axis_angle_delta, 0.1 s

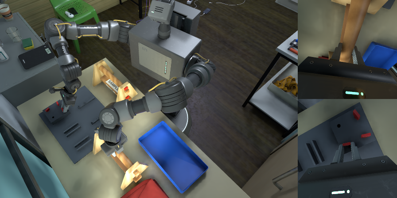R 589 -306 853, 45 -20 -87, -41 -91 0, 23. L 613 132 920, -1 0 -100, -98 18 1, 32. Base. Camera 810 467 1880, -45 -34 -83, -60 80 0

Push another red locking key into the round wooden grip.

right position: 0.0 0.0 0.1; rotation: 0.01 0.02 1.00 0.5; gripper: 0.1
left position: 0.0 0.0 -0.1; gripper: 2.3
base: 0.0 0.0 0.0
